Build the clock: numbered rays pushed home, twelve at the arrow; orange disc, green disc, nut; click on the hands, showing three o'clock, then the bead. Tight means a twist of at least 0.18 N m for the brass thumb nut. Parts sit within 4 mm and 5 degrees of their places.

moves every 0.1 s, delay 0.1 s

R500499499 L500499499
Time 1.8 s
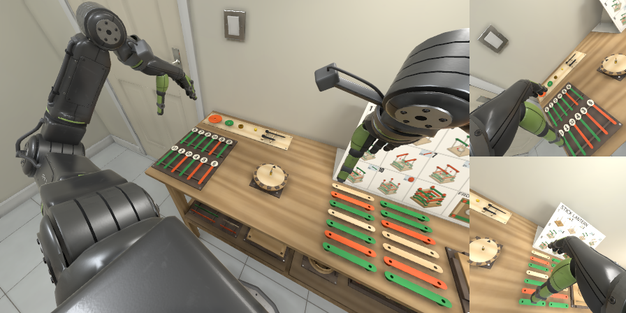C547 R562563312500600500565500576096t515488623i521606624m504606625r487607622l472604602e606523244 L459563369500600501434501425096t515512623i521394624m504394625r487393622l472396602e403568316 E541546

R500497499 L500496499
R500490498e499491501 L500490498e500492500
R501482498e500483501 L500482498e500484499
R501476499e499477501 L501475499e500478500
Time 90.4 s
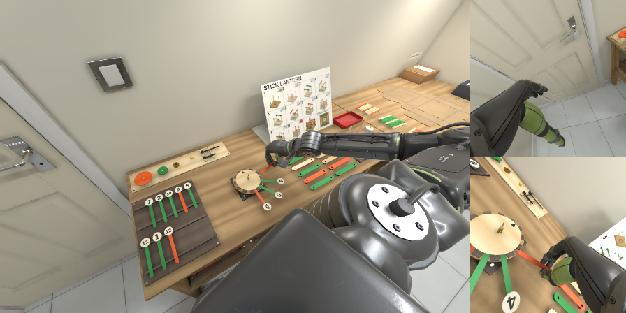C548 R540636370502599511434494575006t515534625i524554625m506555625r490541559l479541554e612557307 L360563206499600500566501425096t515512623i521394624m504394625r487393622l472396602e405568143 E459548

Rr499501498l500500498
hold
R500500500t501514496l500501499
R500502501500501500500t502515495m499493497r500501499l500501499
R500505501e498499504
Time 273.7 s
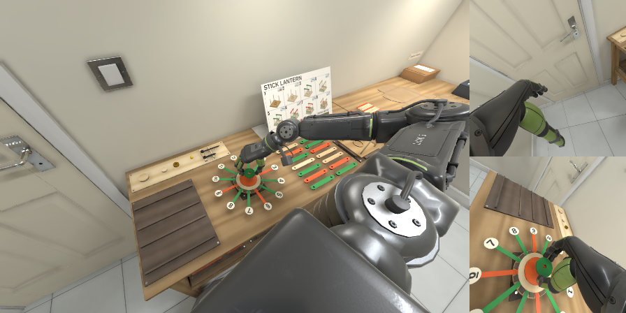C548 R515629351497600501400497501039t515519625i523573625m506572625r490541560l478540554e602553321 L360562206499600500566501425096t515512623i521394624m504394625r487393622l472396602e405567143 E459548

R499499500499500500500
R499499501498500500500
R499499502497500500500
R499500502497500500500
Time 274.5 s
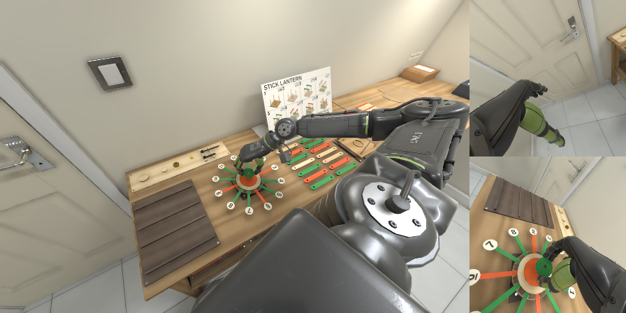C548 R514630351497600497400497501039t515519625i523573625m506572625r490541560l478540554e601553323 L360562206499600500566501425096t515512623i521394624m504394625r487393622l472396602e405567143 E459548

R501506500
R500507500
R500507500
R500505500
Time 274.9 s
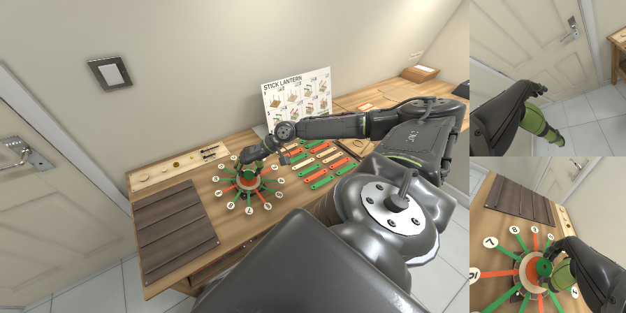C548 R514633351497600497400497501039t515519625i523573625m506572625r490541560l478540554e600553324 L360562206499600500566501425096t515512623i521394624m504394625r487393622l472396602e405567143 E459548

R500503500
hold
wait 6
R501500500
hold
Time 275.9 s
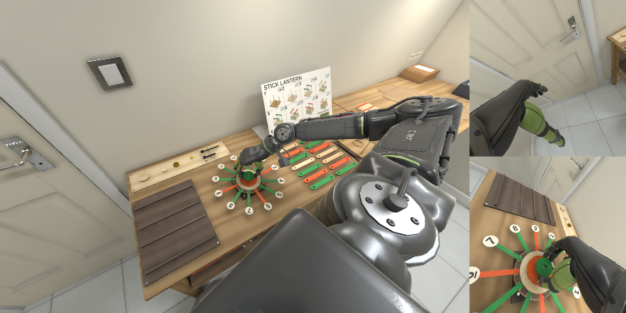C548 R514634351497600497400497501039t515519625i523573625m506572625r490541560l478540554e600553325 L360562206499600500566501425096t515512623i521394624m504394625r487393622l472396602e405567143 E459548

R501501500
R501503500
R500504500
R500503500
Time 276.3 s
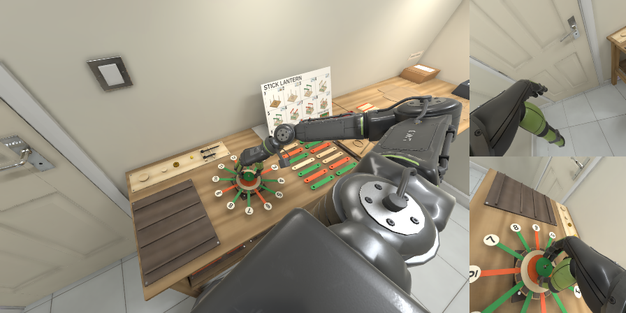C548 R514635351497600497400497501039t515519625i523573625m506572625r490541560l478540554e599553325 L360562206499600500566501425096t515512623i521394624m504394625r487393622l472396602e405567143 E459548

hold
R500500500
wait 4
R500500500
hold
R500501500
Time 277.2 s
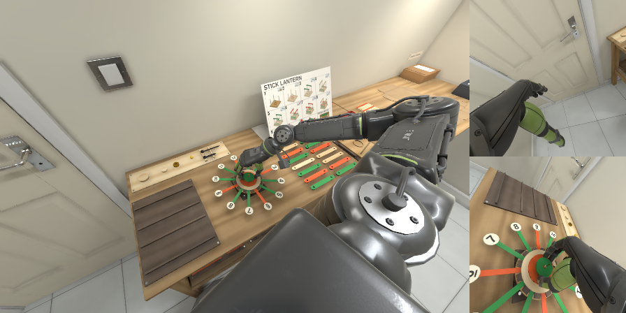C548 R514636351497600497400497501039t515519625i523573625m506572625r490541560l478540554e599553325 L360562206499600500566501425096t515512623i521394624m504394625r487393622l472396602e405567143 E459548

Rt500504499i500497500m500499500
Rt500501500i500499500
R501500500t500499500i500501500m500501500
Rt500497500i500503500m500503500
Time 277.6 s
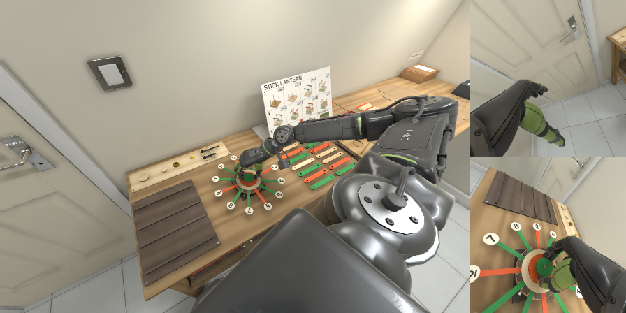C548 R514637351497600497400497501040t515518625i524573626m506572625r490541560l478540554e599553326 L360562206499600500566501425096t515512623i521394624m504394625r487393622l472396602e405567143 E459548

Rt500495500i500506500m500506500
Rt500493500i500508500m500508500r500500502l500500502
Rt500496500i500506500r500499504l500500503
Rr500499505
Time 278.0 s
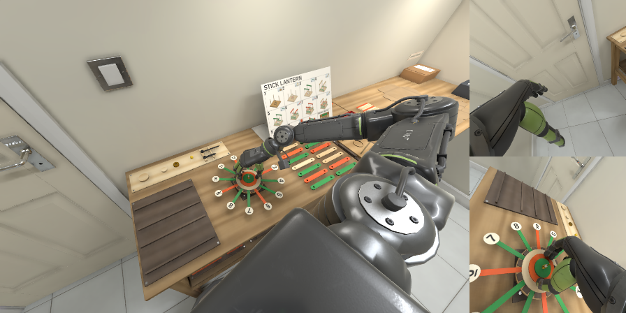C548 R515637351497600497400497501054t515512625i524581626m506580625r490541562l478540556e599553325 L360562206499600500566501425096t515512623i521394624m504394625r487393622l472396602e405567143 E459548

Rr500499503
Rr500500502l501500501
R500499500r500500502l501500501
R500495500t500501500
R500490500r500500501l500500501
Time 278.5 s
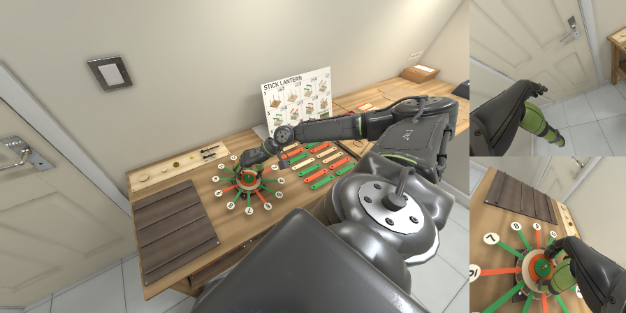C548 R515636351497600497400497501055t515512625i524581626m506581625r490540566l478540558e599553325 L360562206499600500566501425096t515512623i521394624m504394625r487393622l472396602e405567143 E459548

R500482500l500499501
R500476500
R500479500
R500486500l501500501
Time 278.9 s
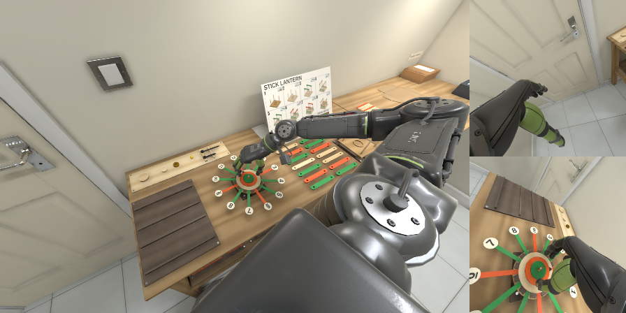C548 R515628351497600497400497501054t515512625i524581626m506581625r490540566l478539559e602553322 L360562206499600500566501425096t515512623i521394624m504394625r487393622l472396602e405567143 E459548

hold
hold
hold
Rt500499500i500501500
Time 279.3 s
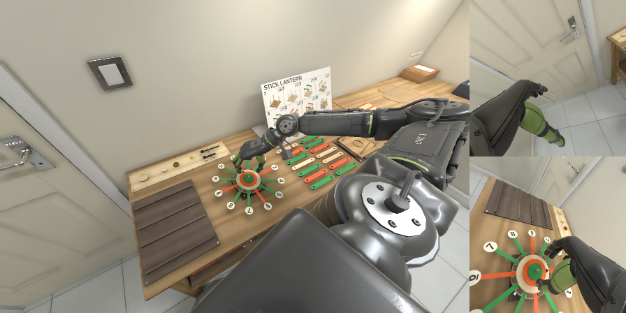C548 R514626351497600497400497501054t515512625i524581626m506581625r490540566l479540560e602553322 L360562206499600500566501425096t515512623i521394624m504394625r487393622l472396602e405567143 E459548

Rt500494501i498507501m499490497
R500499500t500486500i495516500m499471480
Rt500480499i494520499m500465462
Rt500481498i493517497m501476457
Ri496509498m501490471
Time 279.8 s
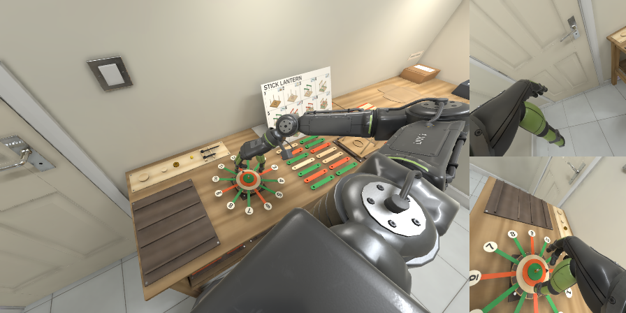C548 R514626351497600497400497501064t515496625i518600626m505548596r490540566l479540560e602553322 L360562206499600500566501425096t515512623i521394624m504394625r487393622l472396602e405567143 E459548

hold
Rm500499495
hold
Rt500502501i500498501
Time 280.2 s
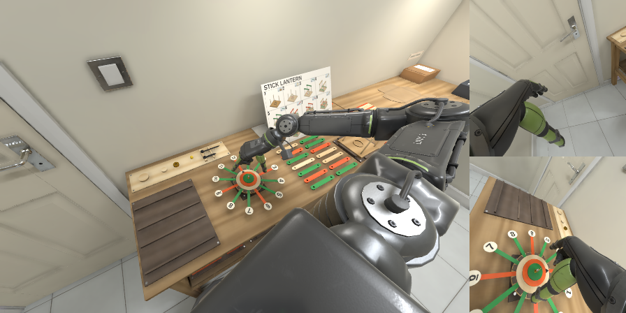C548 R514626351497600497400497501072t515488623i515606624m506543575r490540566l479540560e602553322 L360562206499600500566501425096t515512623i521394624m504394625r487393622l472396602e405567143 E459548

Rt500516501i499483500
Rt500516500
Rt501513500i500488497
Rt501505501i501488485
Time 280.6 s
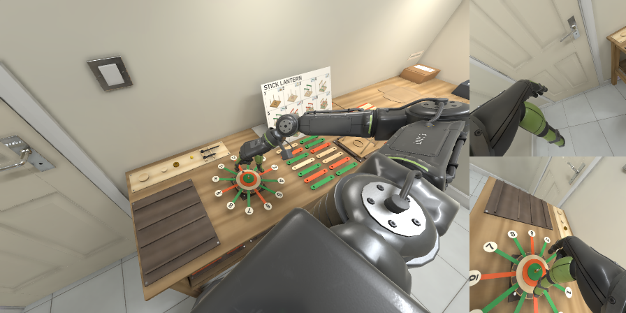C548 R514626351497600497400497501046t515505627i515588623m506543574r490540566l479540560e602553322 L360562206499600500566501425096t515512623i521394624m504394625r487393622l472396602e405567143 E459548

Ri502489484
Rt500499497i501490487
Rt500504493i500498495
Rt500509486i500497499
